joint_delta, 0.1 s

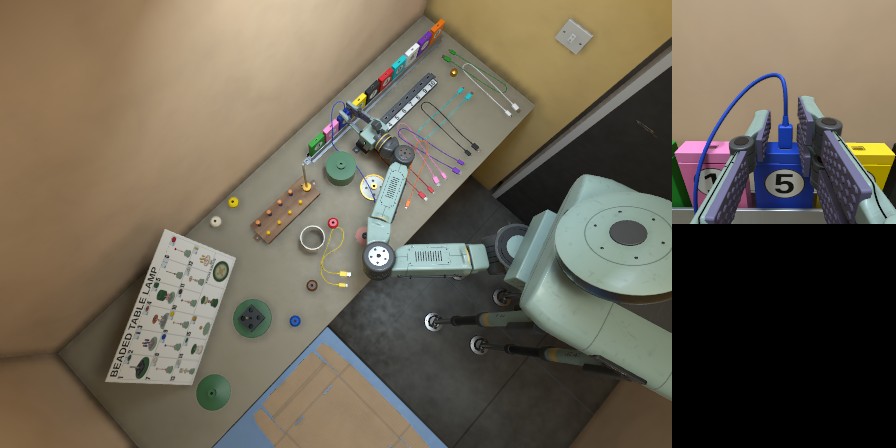R joints -38 88 102 118 10 -67 80, 856 -212 133, 97 -25 -3, -25 -97 0, 24. Torso joints 608. Base. Camera 564 418 1440, 10 -21 -97, -87 -49 1

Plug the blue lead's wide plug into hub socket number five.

R494501500514500493502500 B500500500
